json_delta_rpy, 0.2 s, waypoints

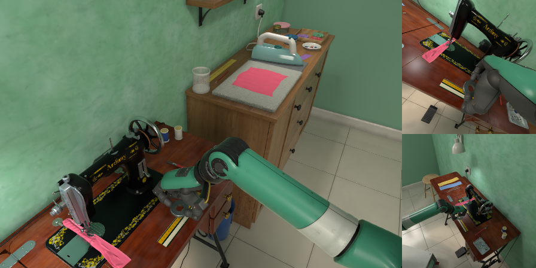R 540 406 816, 1 0 -100, 70 71 1, 25, tips 24 26 134, 25 88 134, 9 56 79. Camera 72 460 1437, 77 -19 -61, -24 -97 0

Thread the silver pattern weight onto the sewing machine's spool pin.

{"arm": {"position": {"x": 0.0, "y": 0.2, "z": 4.1}, "rotation": {"roll": -0.1, "pitch": 0.2, "yaw": 0.0}, "grip": 0.08, "thumb": {"thumb_x": 0.9, "thumb_y": 8.8, "thumb_z": -3.2}, "index": {"index_x": 1.1, "index_y": -7.2, "index_z": -2.1}, "middle": {"middle_x": 0.0, "middle_y": 0.2, "middle_z": 0.0}}}
